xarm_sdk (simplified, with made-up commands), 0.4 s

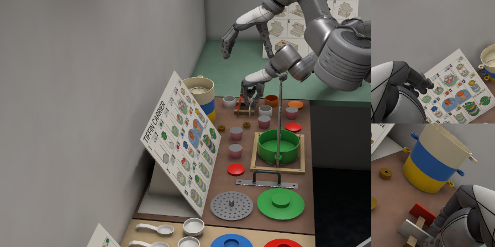R 673 -267 37, 11 0 -99, 99 1 11, 0, tips 17 41 135, 17 61 136, 7 47 80, -11 43 72. L 650 62 396, 0 0 -100, -100 0 0, 104, tips 9 10 133, 25 -112 135, 6 -113 135, -11 -113 131. Base. Camera 539 1319 950, 21 -82 -53, -98 -20 -7
right.set_servo_cartesian([672.6, -267.2, 36.8, 174.0, 0.1, 90.3])
right.set_gripper_position(0)
right.move_thumb(17.0, 41.5, 134.6)
right.move_index(17.4, 60.6, 136.2)
right.move_middle(6.9, 47.1, 80.5)
right.move_ring(-10.9, 43.4, 71.9)
left.set_servo_cartesian([649.7, 61.6, 396.2, 179.9, 0.1, -90.0])
left.set_gripper_position(850)
left.move_thumb(8.8, 9.9, 133.1)
left.move_index(24.9, -112.5, 134.8)
left.move_middle(6.5, -112.5, 135.3)
left.move_ring(-11.4, -113.2, 131.3)
base.move(0.0, 0.0, 0.0)

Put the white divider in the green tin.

right.set_servo_cartesian([672.4, -267.4, 34.4, 174.0, 0.1, 90.3])
right.move_thumb(17.7, 51.1, 130.9)
right.move_index(19.2, 48.5, 132.2)
right.move_middle(6.9, 47.1, 77.5)
right.move_ring(-10.9, 43.4, 69.3)
left.set_servo_cartesian([649.7, 61.8, 396.2, 179.9, 0.0, -90.0])
base.move(0.1, 0.0, 0.0)
